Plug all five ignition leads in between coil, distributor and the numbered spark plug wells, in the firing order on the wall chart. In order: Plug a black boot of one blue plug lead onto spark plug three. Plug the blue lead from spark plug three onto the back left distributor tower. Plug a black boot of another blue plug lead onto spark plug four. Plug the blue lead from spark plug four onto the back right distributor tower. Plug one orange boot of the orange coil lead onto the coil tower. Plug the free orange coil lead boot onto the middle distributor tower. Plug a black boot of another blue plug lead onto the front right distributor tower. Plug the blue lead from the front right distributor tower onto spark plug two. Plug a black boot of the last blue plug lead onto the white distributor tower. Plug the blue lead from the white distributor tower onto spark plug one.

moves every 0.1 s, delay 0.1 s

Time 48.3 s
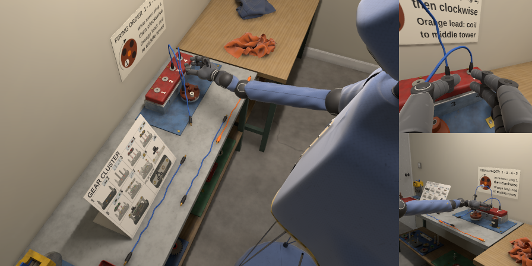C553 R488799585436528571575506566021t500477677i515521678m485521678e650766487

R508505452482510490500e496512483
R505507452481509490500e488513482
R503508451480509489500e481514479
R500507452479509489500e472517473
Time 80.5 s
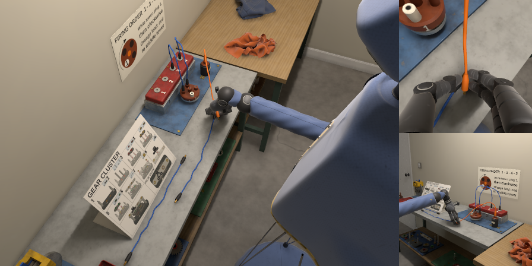C553 R522830533489591540597500525011t500482677i515514678m485518678e648783455

Rt500526488
Rt500525488
hold
hold
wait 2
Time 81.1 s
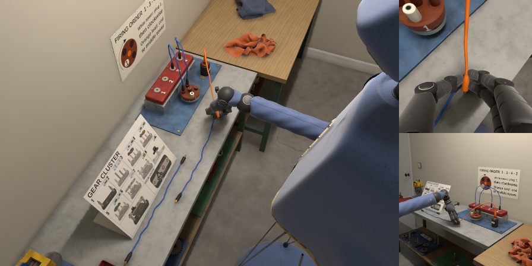C553 R522830533489591540597500525008t500484676i515513677m485516678e648783455

R501497499
R501493500
R499487501501499501500t500522489i500485493m500482493
R496482502504497502500t500517493i500489496m500486495
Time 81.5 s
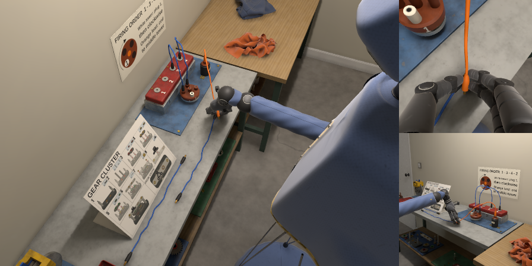C553 R522827534489591541597501525008t500485676i515514677m485516678e648783455

R492479506508494504500
R488478511512490507500t500519492i500488495m500485494e525484532
R484481515515486510500t500521490i500485493m500483493e531480537
R481482517517484512500t500519491i500487494m500484494e534475541
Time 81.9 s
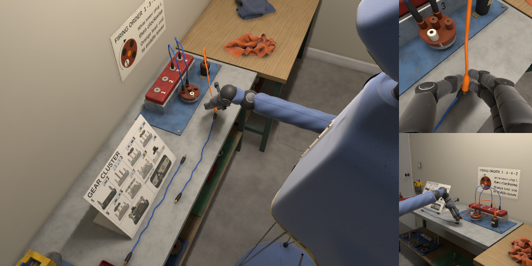C553 R517819538475582552592504538008t500485676i515514677m485517678e658776468

R479481518518482513500t500521490i500485494m500483493e532473539
R478479518519482514500t500523488i500483493m500481492e528474532
R479479518518481514500t500525487i500482492m500480491e525479524
R479478519518481514500e521482519
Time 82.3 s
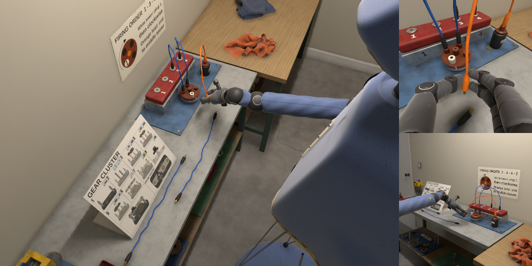C553 R507811547448560561579506561008t500485676i515514677m485517678e668766483

R479479520517481514500t500524488e515484517
R478481520516481514500m500480492e509485516
R476485521514481514500e501488516
R475490521513482513500e493491516
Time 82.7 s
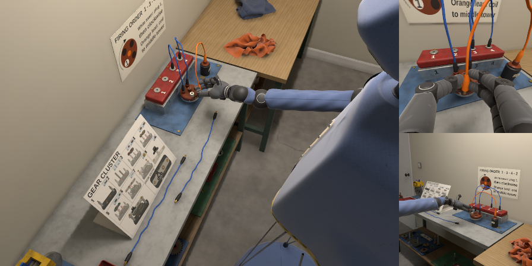C553 R497803555424535555559504580008t500485676i515514677m485517678e672760489

R476495518512484512500e487494513
R479498515510487510500e483496511
R485499511508491507500
R490499507505494505500
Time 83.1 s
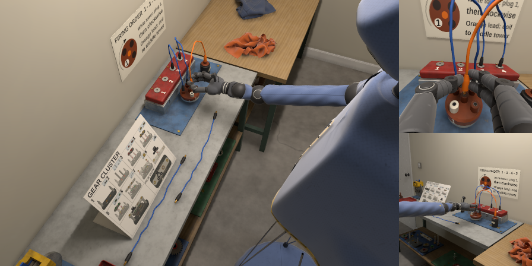C553 R488802562411517543544498590008t500485676i515514677m485517678e666758494

Rt500522489i500484493m500481492
R499498500t500517492i500488495m500486494
hold
hold
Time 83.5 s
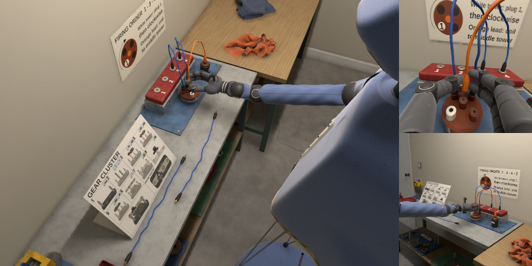C553 R487802563410514541541498591008t500485676i515514677m485517678e665759494

hold
R500501499501499500500
R500504498501499499500
R501507497
R501507496500500499500
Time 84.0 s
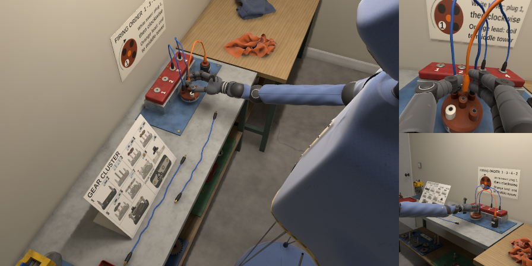C553 R487803563410514541541497591008t500485676i515514677m485517678e664759494

R501506497500500499500
R500504498
R500503499
R500502499
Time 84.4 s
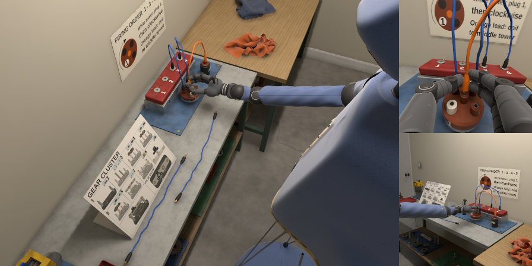C553 R487807562410515540540496591008t500485676i515514677m485517678e664760493

hold
Rt500518492i500487495m500484495
Rt500521490i500485493m500482493
Rt500523489i500483493m500481493
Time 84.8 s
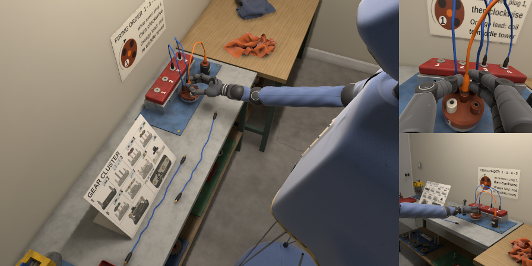C553 R487807562410515540540496591008t500485676i515514677m485517678e664760493

R500500499t500524488i500482492m500480492
R500503499
R500506498
R500508498
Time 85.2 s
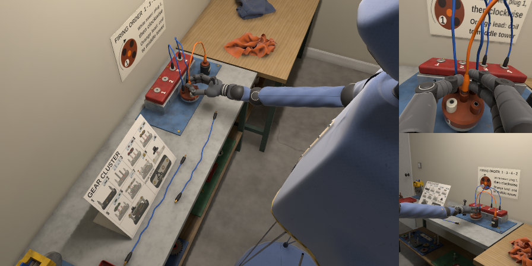C553 R487808562410515540540496591008t500485676i515514677m485517678e663760493

R499509499
R500511498
R500512498
R500509499
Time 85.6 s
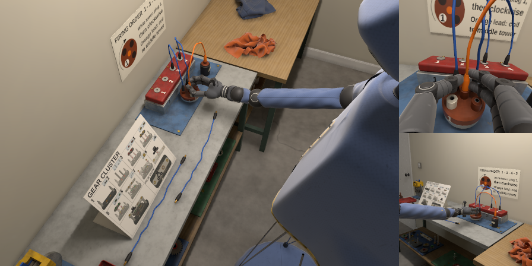C553 R487810562410515541540496591008t500485676i515514677m485517678e662761492

R500508499
R500502499e501497504
R500497499
R499496499500500499500
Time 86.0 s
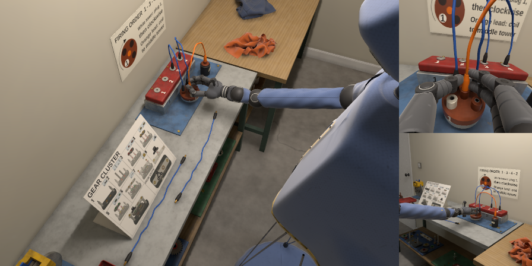C553 R487810562410515541540496591008t500485676i515514677m485516678e662761492

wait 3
R500498498t500522490i500484494m500482493
Rt500510495i500493497m500491496
Rt500497500i500503500m500501500
Rt500493501i500507501m500504501
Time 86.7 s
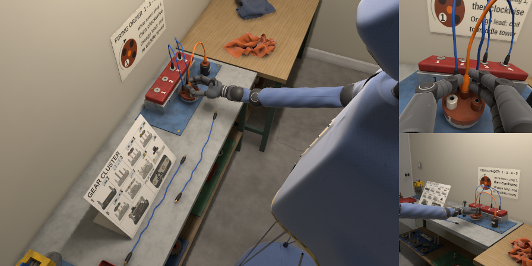C553 R487810562410516541540496591009t500485676i515515677m485517678e663760493

R499499499t500492501i500507501m500504501
Rm500504500
R500499498t500498500i500502500m500502500
R503497497
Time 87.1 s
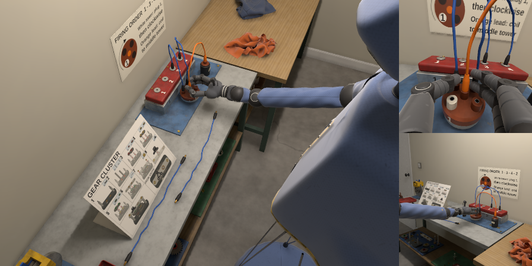C553 R487810562410516541540496591022t500477677i515521678m485521678e663760493

R507495496m500499500
R512492494501498499500
R516490491501495497500
R519490490501490494500
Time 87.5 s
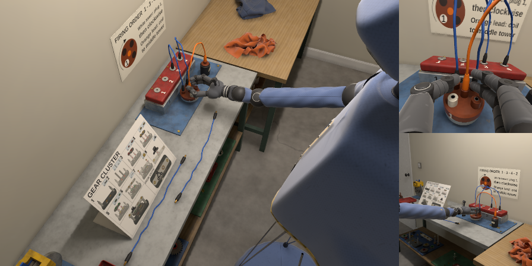C553 R489809561410516540540496592022t500477677i515521678m485521678e666759493

R520492488502485491500
R520495488503479487500e521455540
R519498486503475483500
R516499487504474481500
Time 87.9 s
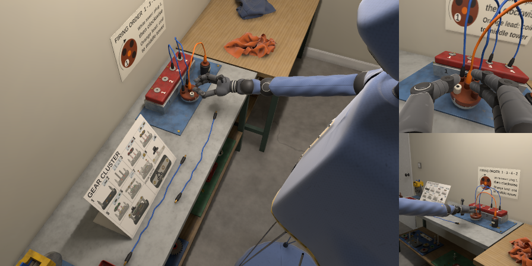C553 R497807556406526523520489597022t500477677i515521678m485521678e676747503

R515502485505473479500
R513503485506474478500
R512504485507475478500
R511506484509475477500
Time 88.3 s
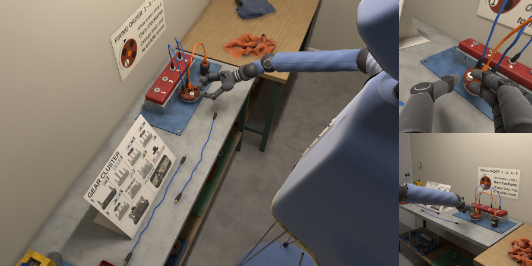C553 R504809549416554491477481595022t500477677i515521678m485521678e673725522

R510506484510475477500e458467530
R508506483512476477500e452469527
R507506482513477476500
R507506480514477476500
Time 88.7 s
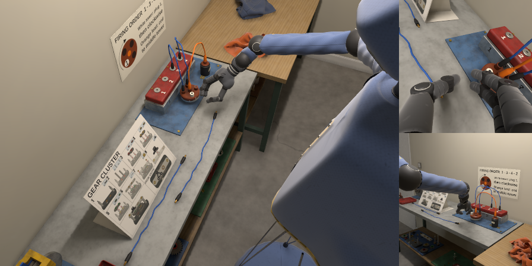C553 R509813542442579478442479578022t500477677i515521678m485521678e657713532

R508506481515477477500
R509505480516476477500
R509503480516477478500
R508502482516480480500
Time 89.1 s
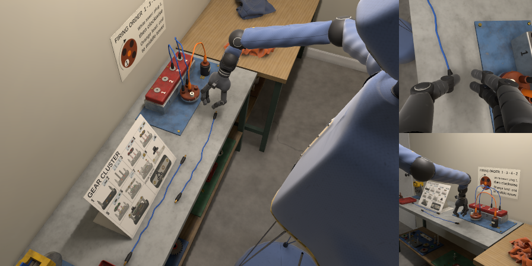C553 R513817535471594482418486555022t500477677i515521678m485521678e642708536

R507501485514482483500e448482505
R505499489510487487500e458479505
R503498493507491491500e470483503
Re482493500
